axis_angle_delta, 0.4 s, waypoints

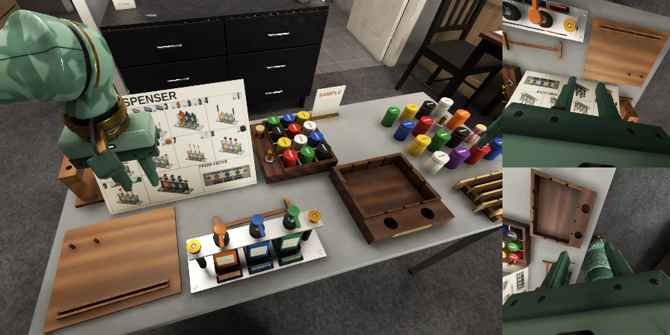R 415 -423 310, 1 1 -100, -71 -71 -1, 59. L 388 190 266, 0 -1 -100, -22 98 -1, 34. Base. Head 0 51. Camera 152 0 592, 63 0 -78, 0 -100 0

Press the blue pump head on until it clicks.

right position: 0.0 -0.1 0.0; rotation: 0.10 0.95 0.29 0.2
left position: 0.1 0.1 0.3; rotation: 0.11 0.01 0.99 2.5
base: 0.0 0.0 0.0
